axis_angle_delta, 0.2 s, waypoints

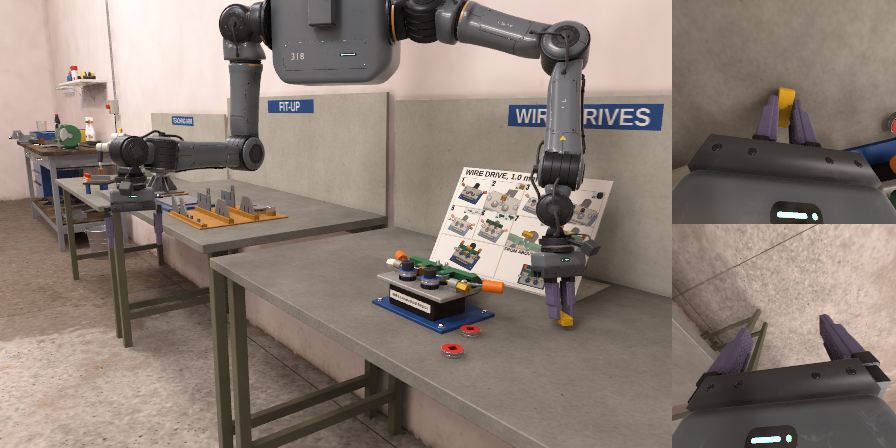R 407 -367 137, 4 1 -100, 65 -76 2, 94. L 327 574 29, 21 11 -97, 46 -89 0, 20. Base. Camera 1463 452 442, -93 -29 -21, -29 96 -1

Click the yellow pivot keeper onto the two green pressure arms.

right position: 0.0 0.0 0.0
left position: -0.4 -2.2 2.7; rotation: 0.60 -0.38 0.70 3.6; gripper: 0.0
base: 0.0 0.0 0.0
